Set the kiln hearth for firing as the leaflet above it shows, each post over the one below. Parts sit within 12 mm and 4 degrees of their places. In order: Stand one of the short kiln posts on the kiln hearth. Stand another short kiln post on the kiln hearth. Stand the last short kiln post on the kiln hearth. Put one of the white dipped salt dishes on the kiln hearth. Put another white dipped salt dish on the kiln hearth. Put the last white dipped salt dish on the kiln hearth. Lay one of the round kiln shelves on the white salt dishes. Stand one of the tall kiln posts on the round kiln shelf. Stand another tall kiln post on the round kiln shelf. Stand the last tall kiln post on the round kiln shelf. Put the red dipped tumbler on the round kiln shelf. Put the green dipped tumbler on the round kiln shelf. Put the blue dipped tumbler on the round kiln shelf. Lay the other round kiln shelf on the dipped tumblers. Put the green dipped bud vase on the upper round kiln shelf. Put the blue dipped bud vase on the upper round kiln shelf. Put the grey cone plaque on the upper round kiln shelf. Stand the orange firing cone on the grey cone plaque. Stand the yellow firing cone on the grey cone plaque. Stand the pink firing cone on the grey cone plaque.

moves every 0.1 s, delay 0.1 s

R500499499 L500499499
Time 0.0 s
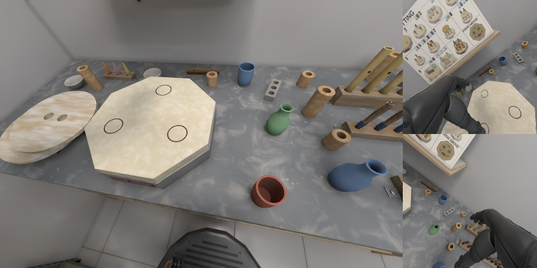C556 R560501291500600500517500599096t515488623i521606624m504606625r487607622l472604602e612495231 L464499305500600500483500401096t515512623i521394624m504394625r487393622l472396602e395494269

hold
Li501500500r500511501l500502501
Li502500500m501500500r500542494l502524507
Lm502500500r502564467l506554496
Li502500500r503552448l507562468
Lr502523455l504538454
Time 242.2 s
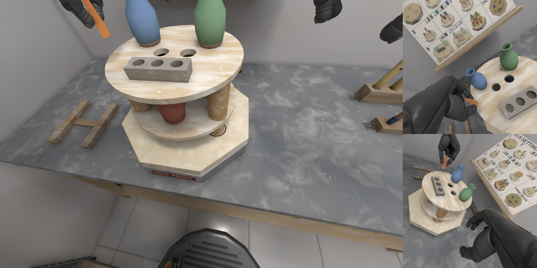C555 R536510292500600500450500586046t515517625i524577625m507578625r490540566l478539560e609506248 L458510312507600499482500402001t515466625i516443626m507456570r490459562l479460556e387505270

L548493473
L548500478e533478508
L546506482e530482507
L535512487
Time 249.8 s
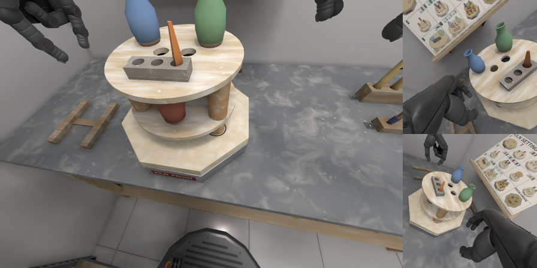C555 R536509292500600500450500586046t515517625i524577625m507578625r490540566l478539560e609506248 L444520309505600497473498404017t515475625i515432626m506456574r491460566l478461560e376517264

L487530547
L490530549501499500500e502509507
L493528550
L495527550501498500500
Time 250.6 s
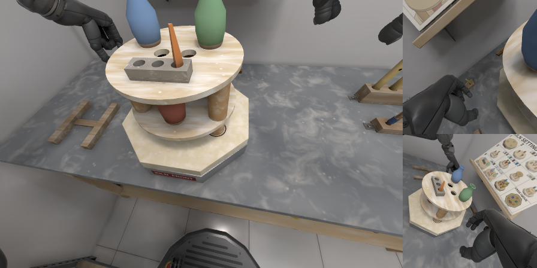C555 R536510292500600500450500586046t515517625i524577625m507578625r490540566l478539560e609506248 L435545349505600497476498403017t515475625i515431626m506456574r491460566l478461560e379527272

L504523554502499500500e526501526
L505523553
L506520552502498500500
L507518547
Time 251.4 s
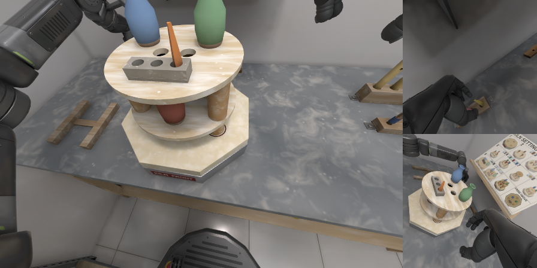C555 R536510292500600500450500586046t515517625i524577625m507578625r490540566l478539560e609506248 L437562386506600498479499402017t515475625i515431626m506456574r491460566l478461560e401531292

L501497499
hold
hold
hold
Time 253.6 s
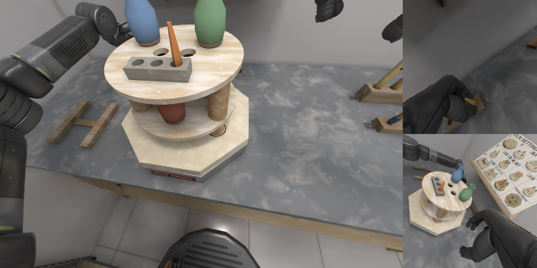C555 R535510292500600500450500586046t515517625i524577625m507578625r490540566l478539560e609506248 L438576388507600499480500402005t515468625i515438626m506456575r490460566l479461560e400536292

Lt500499500
Lt501496498i501504498m500500498r500499499l500500499
Lm500500497r500499498l500500498
Lt501493498i501505499m500500497r500500497l500500497
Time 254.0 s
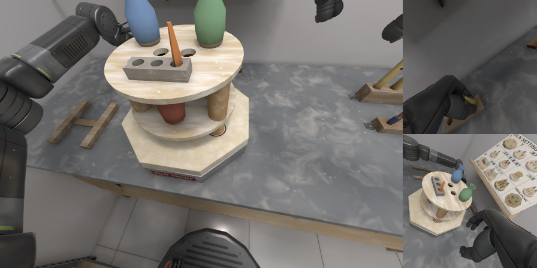C555 R535510292500600500450500586046t515517625i524577625m507578625r490540566l478539560e609506248 L438576388507600499480500402001t515465625i516442626m506456574r490460566l479461560e400536292

Lm500500497r500500497
hold
hold
hold
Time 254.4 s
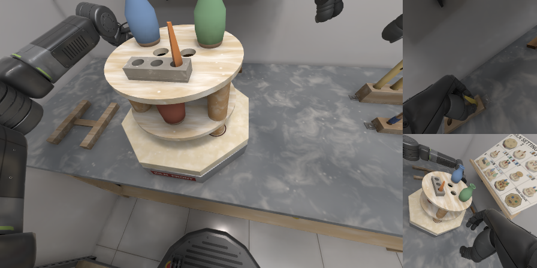C555 R535510292500600500450500586046t515517625i524577625m507578625r490540566l478539560e609506248 L438576388507600499480500402000t515464625i516442626m506456570r490460563l479461557e400536292

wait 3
L499499498
hold
L500499499
hold
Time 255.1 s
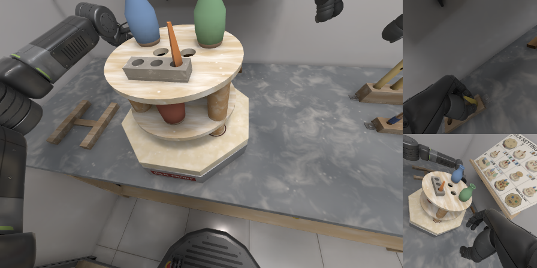C555 R536510292500600500450500586046t515517625i524577625m507578625r490540566l478539560e609506248 L437576388507600499480500402000t515464625i517442626m506456570r490460562l479461557e400536292

hold
L500490498
L500480497
L500468492
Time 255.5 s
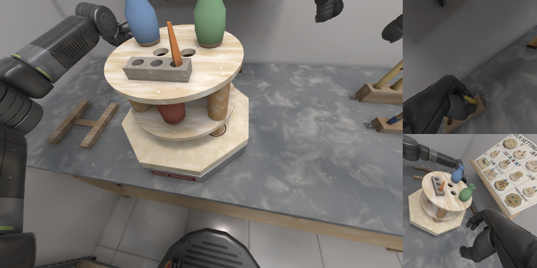C555 R536510292500600500450500586046t515517625i524577625m507578625r490540566l478539560e609506248 L438576388507600499480500402000t515464625i517442626m506456570r490460562l479461557e400536292

L499463485
L498462473
L497464464
L498465456e473486477
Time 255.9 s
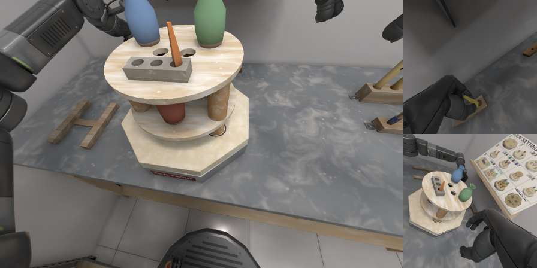C555 R535510292500600500450500586046t515517625i524577625m507578625r490540566l478539560e609506248 L437562382507600499480500402000t515464625i517442626m506456570r490460562l479461557e396531289

L498466452
L499467449499499500500
L500468449
L501468449
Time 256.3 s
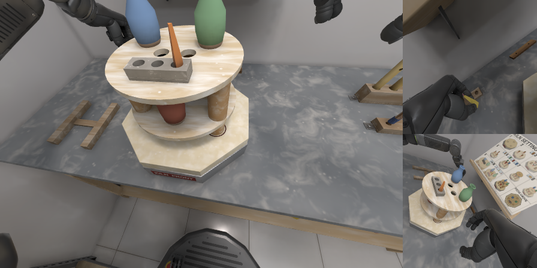C555 R536510292500600500450500586046t515517625i524577625m507578625r490540566l478539560e609506248 L436549364507600499480501402000t515464625i517442626m506456570r490460562l479461557e385527279

L501468448
L503469448e487491481
L504469448
L506469447
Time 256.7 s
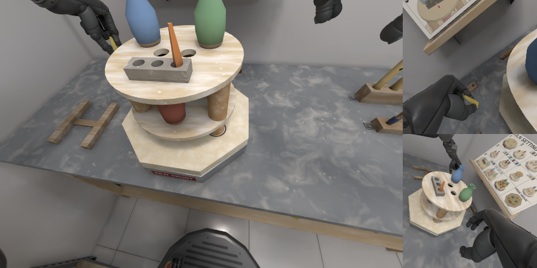C555 R536510292500600500450500586046t515517625i524577625m507578625r490540566l478539560e609506248 L437537345507600499481501402000t515464625i517442626m506456570r490460562l479461557e379524271

L508470449
L511470449500500500500
L514470450e501484493
L518469450499499500500
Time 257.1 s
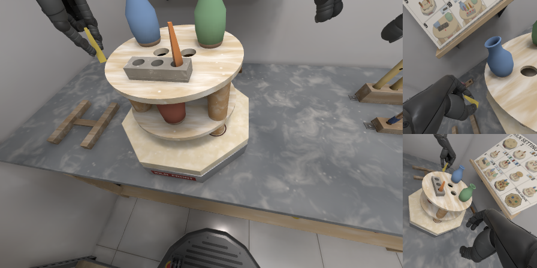C555 R536510292500600500450500586046t515517625i524577625m507578625r490540566l478539560e609506248 L440526324507600500481501402000t515464625i517442626m506456570r490460562l479461557e376521266

L522470451
L528471454
L535474459
L543479468e527467510
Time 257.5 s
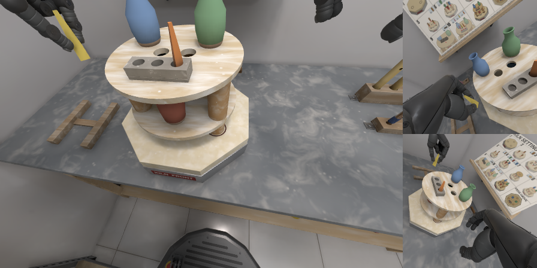C555 R536510292500600500450500586046t515517625i524577625m507578625r490540566l478539560e609506248 L446516308507600500482501402000t515464625i517442626m506456570r490460562l479461557e379512265

L551484477e532466512
L553492490
L551500500500499500500
L540507506
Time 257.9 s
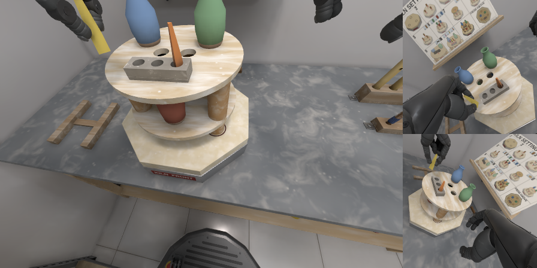C555 R536510292500600500450500586046t515517625i524577625m507578625r490540566l478539560e609506249 L467508297506600499482500402000t515464625i517442626m506456570r490460562l479461557e391499270

L528510507
L513507504
hold
L500499499
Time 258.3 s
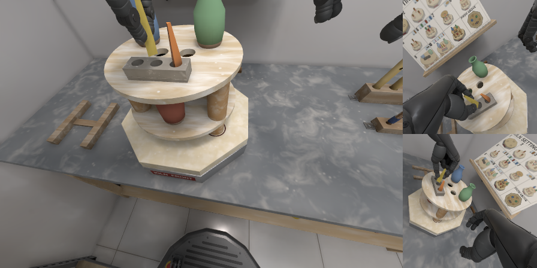C555 R536510292500600500450500586046t515517625i524577625m507578625r490540566l478539560e609506248 L479512299506600499483500401000t515464625i517442626m506456570r490460562l479461557e400496275

hold
L500499499
L499500498503498499500
L499502497507494498500
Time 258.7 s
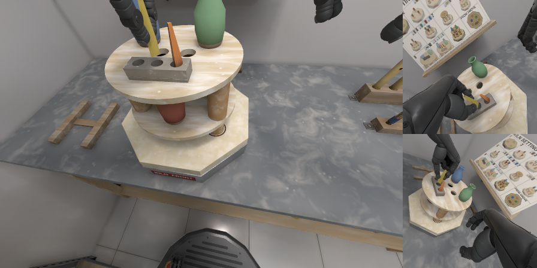C555 R536510292500600500450500586046t515517625i524577625m507578625r490540566l478539560e609506248 L479512299506600499483500401000t515464625i517442626m506456570r490460562l479461557e400496275

L499504497509493498500
L500505497506495499500
L500505499
L500505500
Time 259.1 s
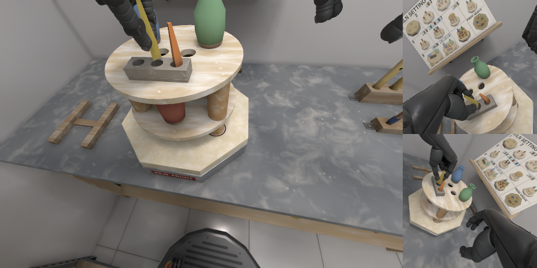C555 R536510292500600500450500586046t515517625i524577625m507578625r490540566l478539560e609506248 L479513299508599509490510401000t515464625i517442626m506456570r490460562l479461557e399496274

L500505499
L500505499
L499505499
L499506499
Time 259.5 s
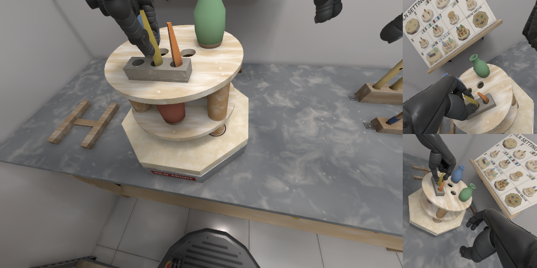C555 R536510292500600500450500586046t515517625i524577625m507578625r490540566l478539560e609506248 L479516299508599509491510401000t515464625i517442626m506456570r490460562l479461557e398497274

L500505498
L500504499
hold
hold
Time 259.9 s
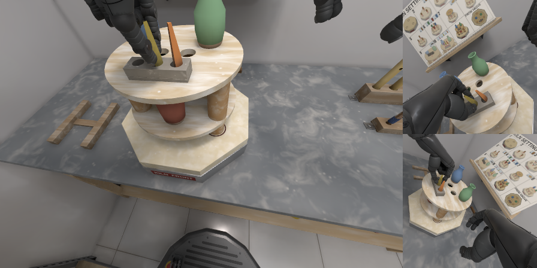C555 R536510292500600500450500586046t515517625i524577625m507578625r490540566l478539560e609506248 L479518299508599509491510401000t515464625i517442626m506456570r490460562l479461557e398498275

hold
Lt501497499i500503499
Lt499500500i500501500
Lt500501500i500499500
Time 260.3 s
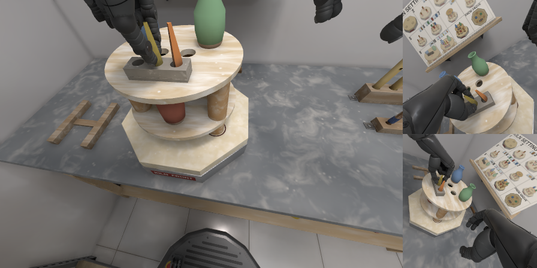C555 R536510292500600500450500586046t515517625i524577625m507578625r490540566l478539560e609506248 L479518299508599509491510401000t515464625i516442626m506456570r490460562l479461557e398498275

Lt500502500i500498500
Lt500502500i500497500
Lt500503500i500497500
Lt500507500i499492500m500500502r500500501l500500501
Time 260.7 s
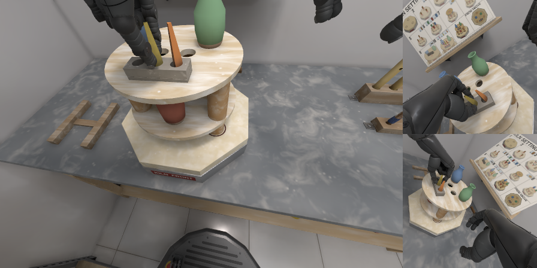C555 R536510292500600500450500586046t515517625i524577625m507578625r490540566l478539560e609506248 L479518299508599509491510401003t515466625i516440626m506456570r490460562l479461557e398498275

Lt500508499i499491499r500500502l500500502
Lt500506500i499493499m500500502
Lm500500502r500500502
Li499499500r500500502l501500501
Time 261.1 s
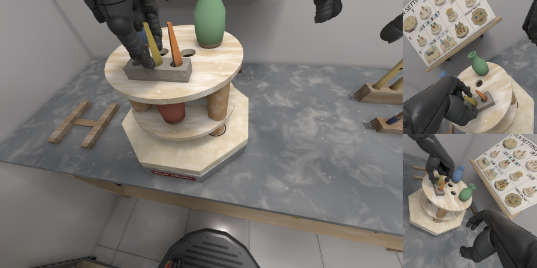C555 R536510292500600500450500586046t515517625i524577625m507578625r490540566l478539560e609506248 L479518299508599509491510401016t515474624i516431625m506456572r490460564l478461558e398498275

Lm500500502
hold
Li500501500
L500494499e500496497
L500485499
L500477498
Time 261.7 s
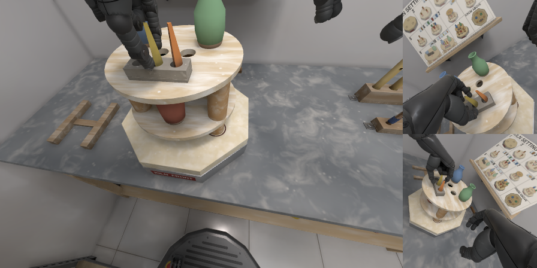C555 R536510292500600500450500586046t515517625i524577625m507578625r490540566l478539560e609506248 L479517299508599509491510401016t515475625i515431626m506456574r490460566l479461559e398497274

L500473498
L494474503
L484477509
L470486516
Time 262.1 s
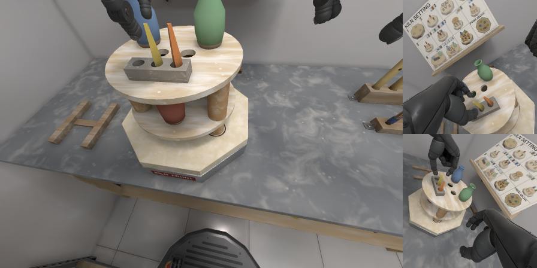C555 R536510292500600500450500586046t515517625i524577625m507578625r490540566l478539560e609506248 L478507300508599509491510401016t515475625i515431626m506456574r490460566l479461559e399494273

L459500521499500499500
L453513526499501499500e466530492
L454521528e465533490
L458525529500501500500
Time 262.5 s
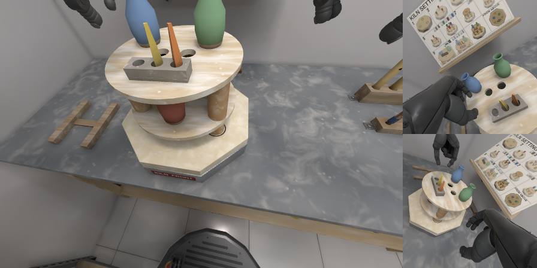C555 R536510292500600500450500586046t515517625i524577625m507578625r490540566l478539560e609506248 L462509309509599507490508401016t515475625i515431626m506456574r490460566l479461559e390502271

L462528531
L466529533499501500500
L469531536
L472532538499501500500
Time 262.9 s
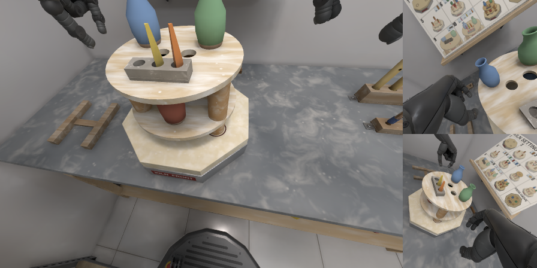C555 R536510292500600500450500586046t515517625i524577625m507578625r490540566l478539560e609506248 L448519320510599507489508401016t515475625i515431626m506456574r490460566l479461559e379515267

L475532540499501500500
L479531542e496515501
L482531544499501500500e501511506
L484530545e504509509
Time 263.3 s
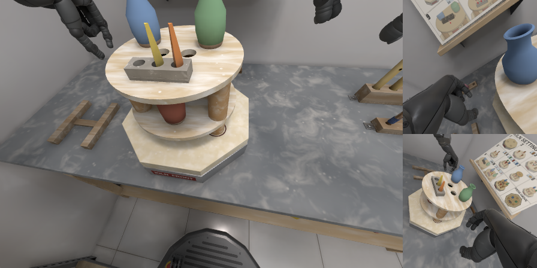C555 R536510292500600500450500586046t515517625i524577625m507578625r490540566l478539560e609506248 L438532336510599504487506401016t515475625i515431626m506456574r490460566l479461559e376523267

L487529545499501499500
L489529547
L491529548499502499500
L492528549
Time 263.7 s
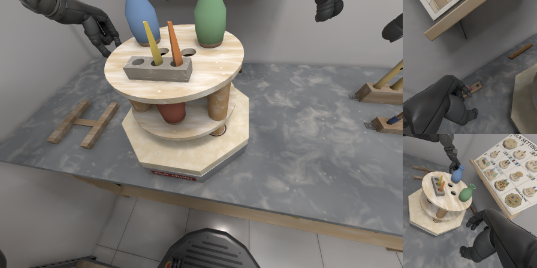C555 R536510292500600500450500586046t515517625i524577625m507578625r490540566l478539560e609506248 L431546357511599502486503401016t515475625i515431626m506456574r490460566l479461559e378527271

L493527550499502500500
L495525549499502500500e530504529
L497524548499502499500e535504530
L498519542
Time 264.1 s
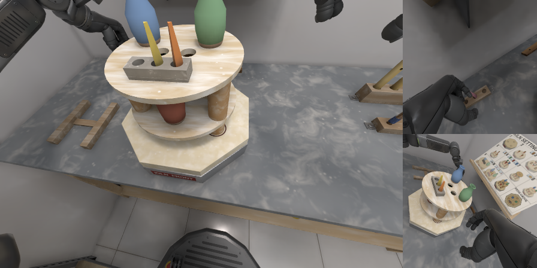C555 R535510292500600500450500586046t515517625i524577625m507578625r490540566l478539560e609506248 L427558377511599499482501402016t515475625i515431626m506456574r490460566l479461559e387529281

L500515533499501499500
L501508521
L502502509500501500500
hold
